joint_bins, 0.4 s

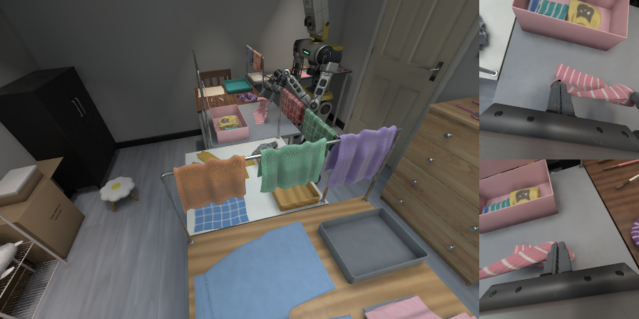R joints -2 6 -31 127 -19 -83 29, 417 -105 932, 71 -1 -70, -1 -100 0, 2. L joints 15 10 -36 129 -2 -110 36, 398 97 965, 52 -1 -85, 0 -100 0, 1. Torso joints 486. Base. Camera 885 1452 1583, -12 -76 -64, -98 21 -6

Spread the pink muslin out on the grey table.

133 123 126 134 126 116 124 8 128 129 130 130 129 127 127 0 128 128 128 128
